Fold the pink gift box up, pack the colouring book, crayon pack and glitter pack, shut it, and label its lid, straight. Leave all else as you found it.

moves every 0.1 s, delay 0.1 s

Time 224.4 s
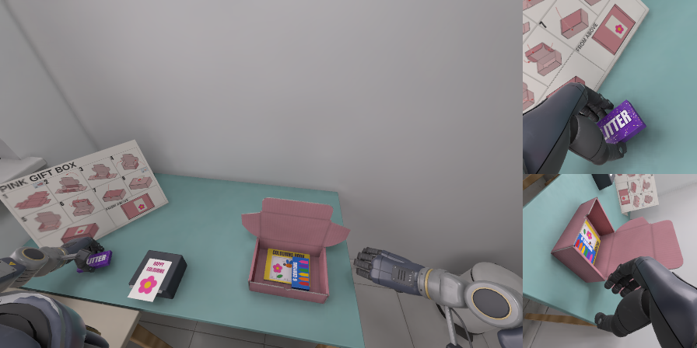C541 R576642308509587549406491532040t515520625i521574625m504574625r488575622l472577609e609609202 L359671331500600501521501402051t516485625i520413629m504427626r487422622l473417609e377567250

L503456499501501500500
L509452499501503500500
L522461498501510501500
L541478497502518503500
L554492496503524503500t497488498r500499500l500501500e499507478
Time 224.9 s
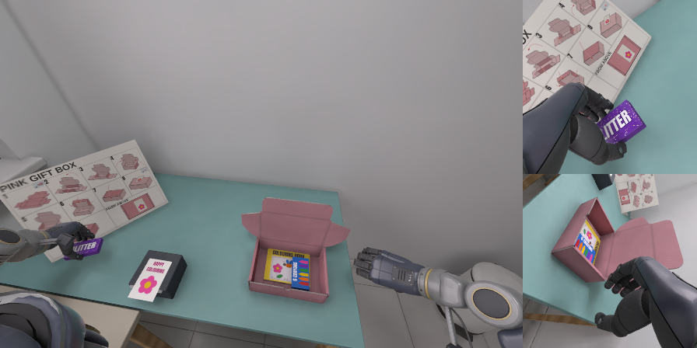C541 R576642308509587549406491532040t515520625i521574625m504574625r488575622l472577609e609609202 L363650331499600503514503401051t516485625i520413629m504427626r487422622l473417609e379548247

L559498496504527503500e498515479
L560500495504527504500e499514487
L561500496504527504500e499514493
L561499496504527503500e498513496
L561500495504527503500
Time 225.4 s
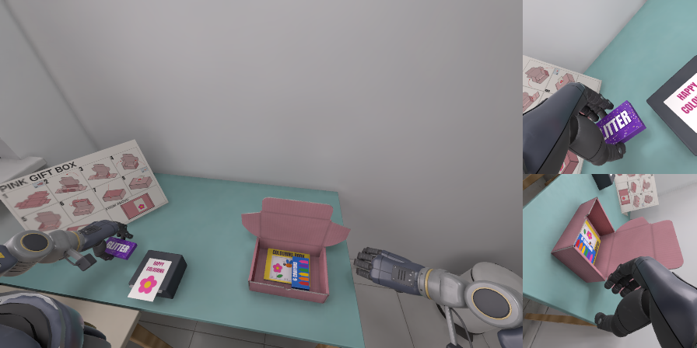C541 R576642308509587549406491532040t515520625i521574625m504574625r488575622l472577609e610608202 L395648329495599511466508406051t514485624i520413629m504427626r487421622l473417609e378552239

L561500496504528503500
L561500496504528503500
L561500496504527503500t500487499r500501500l500501500
L561500495504527504500e500504532
L561499495504527504500e502504537
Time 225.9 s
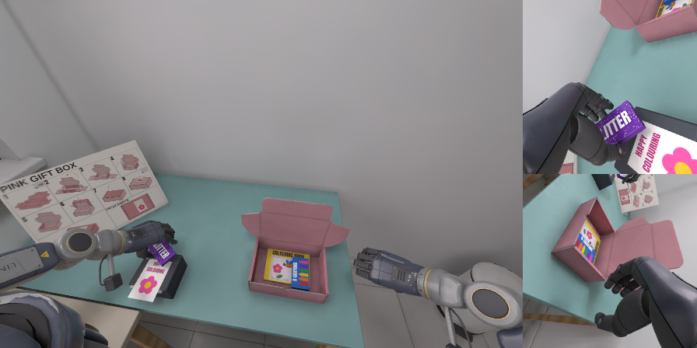C541 R576642308509587549406491532040t515520625i521574625m504574625r488575622l472577609e609609202 L428649328496598521423510437051t514485624i520413629m504427626r487421622l473418609e377557247

L560499495503527503500e505505542
L560500495503527503500e510502550
L560500496504527503500e516502555
L560500495504526503500e522500557
L560500495503525503500e530499559
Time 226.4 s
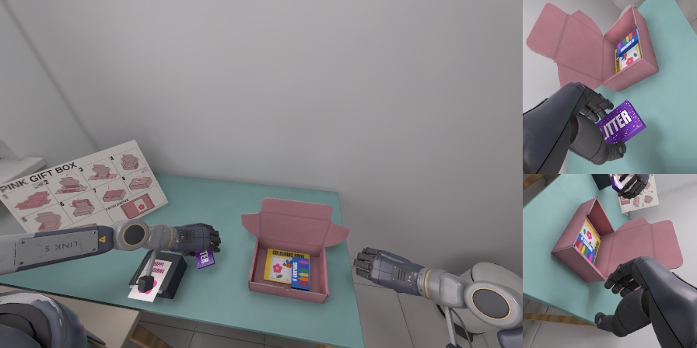C541 R575642308509587549406491532040t515520625i521574625m504574625r488575622l472577609e609609202 L461649326502596528402507484051t515485625i520413629m504426626r487422622l473418609e382558273

L560501495500520503500e537497559
L560502495496514502500
L561504493493508502500
L561505493491503501500
L555509496489500501500
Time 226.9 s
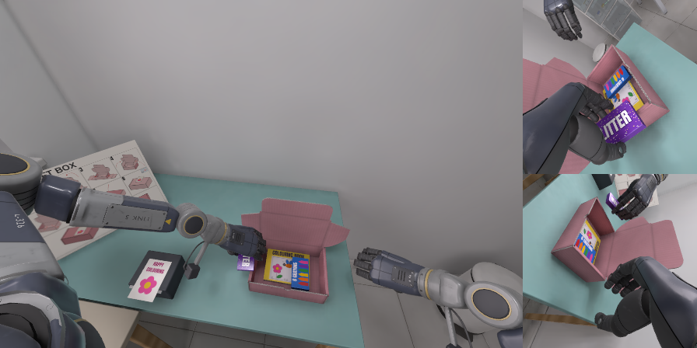C541 R575642307509587549406491532040t515520625i521574625m504574625r488575622l472577609e609609202 L494651324505597523401502516051t515485625i520412629m504426626r487422622l473418609e405555305

L542515501486500502500
L525514503488500502500
L509507502494500500500
hold
hold
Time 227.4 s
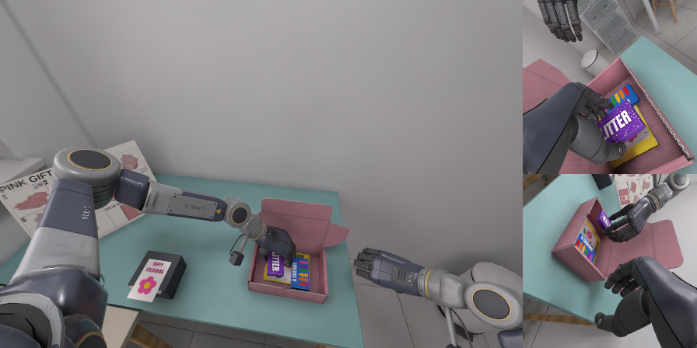C541 R575642307508587549406491532040t515520625i521574625m504574625r488575622l472577609e609609201 L513657323503600503401502516051t515485625i520412629m504426626r487422622l473418609e421565315

hold
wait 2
L499500499
L499500499
hold
hold
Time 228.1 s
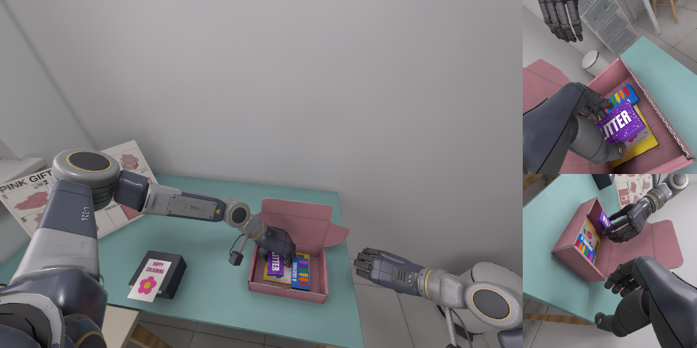C541 R575642307508587549406491532040t515520625i521574625m504574625r488575622l472577609e609609202 L513657323503600504401503516051t515485625i520412629m504426626r487422622l473418609e421566315

L502507502
L503515504
L502521502
L501524500
L500522499
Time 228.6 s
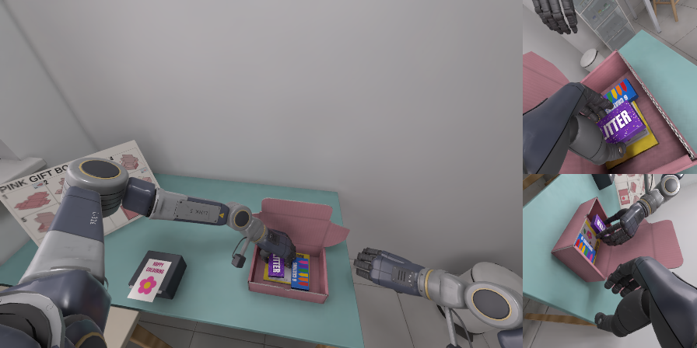C541 R575642307508587549406491532040t515520625i521574625m504574625r488575622l472577609e609609202 L514664325503600503401502516051t515485625i520412629m504426626r487422622l473418609e423571316

L499518499e502517498
L499514499e500515497
L499512499e501512498
Le502507499
L500502499
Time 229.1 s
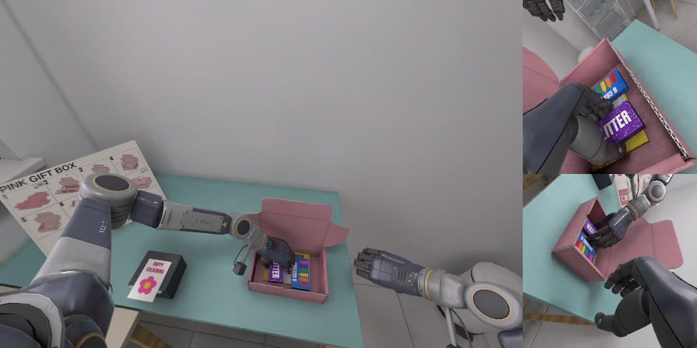C541 R575642307508587549406491532040t515520625i521574625m504574625r488575622l472577609e609608202 L514673325503600504401502516051t515485625i520412629m504426626r487422622l473418609e424579315

hold
hold
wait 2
Lt500494499i500498499m500506498
Lt501500500i500499500m500501500
Lt500501500i500499500m500499500r500499500l500499500
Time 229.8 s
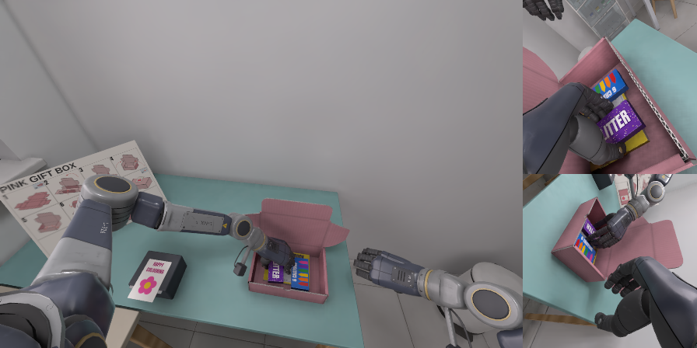C541 R575643307508587549406491532040t515520625i521574625m504574625r488575622l472577609e609609202 L514673325503600504401502516051t515485625i520412629m504426626r487422622l473418609e424580315

Li500501500
L499495500i500503500
L499489500i500505500
L499479499i500505499
L499469498501500500500t499499500i500506499m500501500
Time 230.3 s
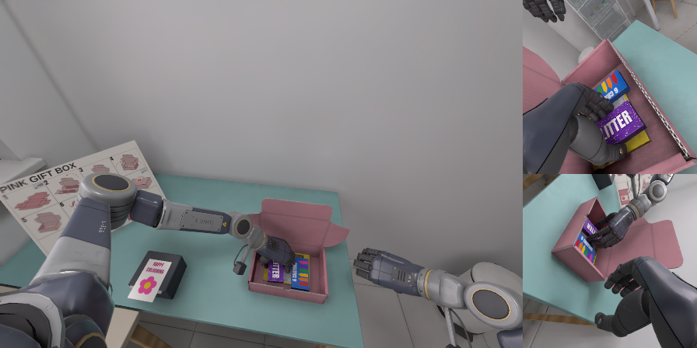C541 R575643307508587549406491532040t515520625i521574625m504574625r488575622l472577609e609609202 L514671325503600504401503516052t516487625i520416629m504425626r487421622l473417609e424578315

L496462496504500500500i500506499m500502500
L490460494508500499500t499498500i500506499
L489470493508500499500t500501500i500504499m500499500r500497500l500497500e492461496
L494486496504500499500t500504500i500498499m500490499r500494500
Li501495499r500495500l500497500
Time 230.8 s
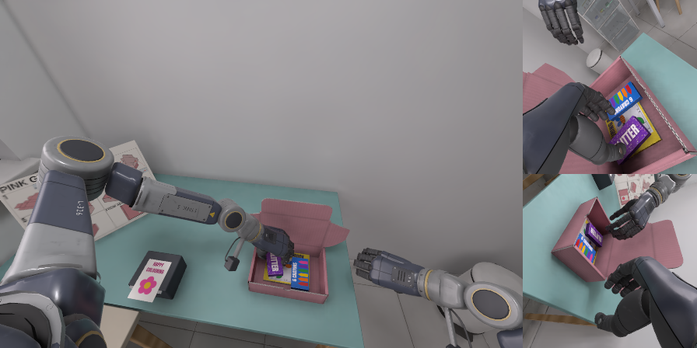C541 R575643307508587549406491532040t515520625i521574625m504574625r488575622l472577609e609609202 L510653323504599513401502516046t515486625i520425627m504426626r487420622l473417609e421557315

L500500500i501493499
hold
Li500496500
Li500498500e494509498
Le489517496
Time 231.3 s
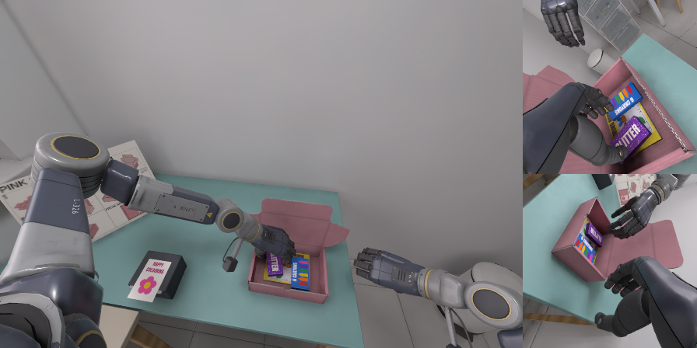C541 R575642307508587549406491532040t515520625i521574625m504574625r488575622l472577609e609609202 L510652323504599514401502516058t515490625i521418626m504416625r487416622l473413609e420557315

Re500500502 Le486525494
Le485528492
Le486533490
Le486535488
L499499499501500500500e489537486
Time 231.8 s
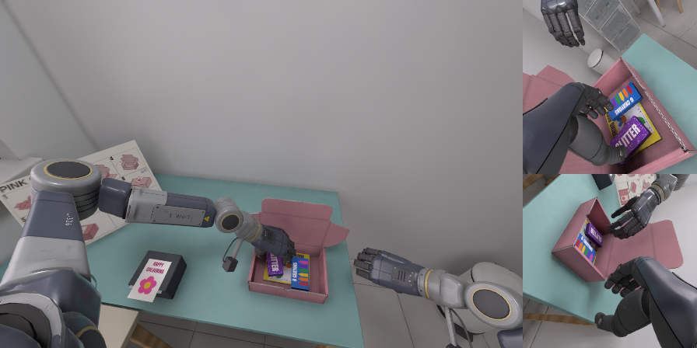C541 R575642307508587549406491532040t515520625i521574625m504574625r488575622l472577609e609609202 L510652323504599513401502516059t515490625i521417626m504416625r487416622l473413609e413570311

Le492537485
R500499500501499500500t500498500i500502500m500502500r500502500l500502500 L494499499502499500500t500496500i500504500m500505500r500505500l500505500e489533482
R501499505505495500500 L473496498507497498500e471517470
R502498509509490499500 L453492496512495497500i500504500m500505500r500505500l500505500
R502498511511488499500 L443491495514494496500t500497500i500504500m500504500r500504500l500503500
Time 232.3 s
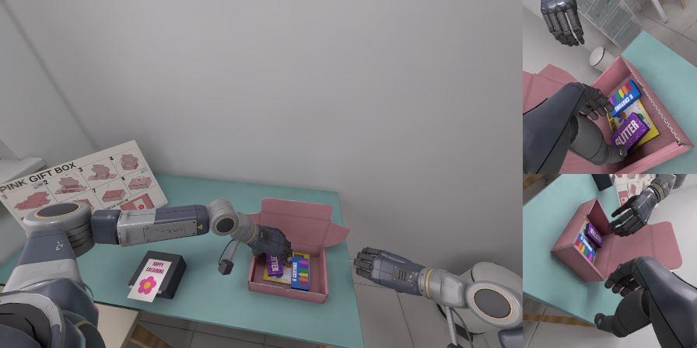C541 R575642308507585552405490528042t515518625i521575625m504576625r488576622l473578609e608609202 L505652323505598518401502514053t515488625i521420626m504420625r487419622l473418609e404586300

R502498511511488499500 L443490496514494496500t500496500
R503498512511488499500 L446487500514494496500t500499500m500501500
R504499512510488499500 L452485505513495497500t501491499i500505499m500503500e472478446
R504499512510489500500 L463487510513500497500t500498500i500500499m501500500e483480461
R504499512510489500500 L474490515515506496500i500499500e492503464
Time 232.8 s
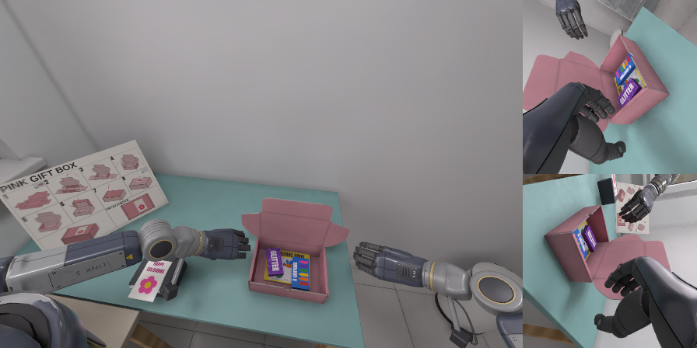C541 R577641316494573568401489504043t515518625i521576625m504576625r488577622l473579609e608613208 L477645324509589544400508505044t515483625i521425626m504424625r487423622l473421609e382580269

R504499512511489499500 L485494519516512496500m500499500e503536465
R503498512511488499500 L494496520518518496500
R503498512511488499500 L500497521519520495500
R503499512510488499500 L501497522519521495500
R504500512510489499500 L501498522519521496500
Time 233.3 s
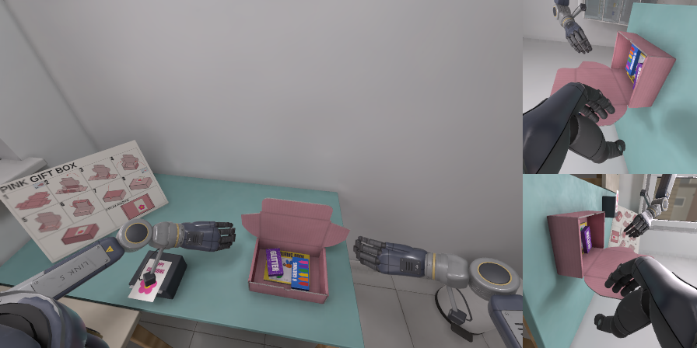C541 R578640323478558578402491480043t515518625i521576625m504576625r488577622l473579609e608616216 L471641335530571564406512531043t515482625i521424626m504424625r487423622l473421609e384596253

R504499513511489499500 L501498523518521496500
R504499513511488499500 L501498523518521496500
R503499512510489499500e508494522 L501498521517519496500
R502499507506493500500 L501499513511512497500
R501498501502498500500
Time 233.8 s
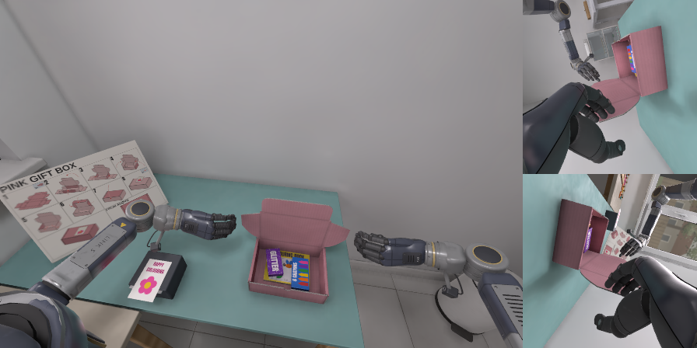C541 R579639331462543582409498458043t515518625i521576625m504576625r488577622l473579609e610615227 L472639347561545566426503567043t515482625i521424626m504424625r487423622l473421609e393608263

hold
hold
hold
hold
R499501500 L500500500
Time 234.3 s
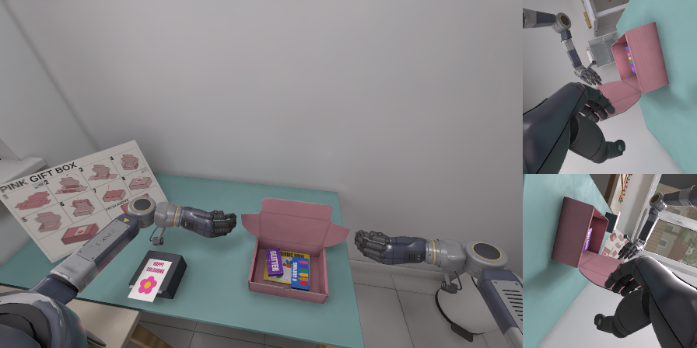C541 R580639331460542582410499456043t515518625i521576625m504576625r488577622l473579609e611614229 L472639348564542565428501570043t515482625i521424626m504424625r487423622l473421609e394608265

R499501500 L500500500
hold
R500499499
hold
hold
Le496494502
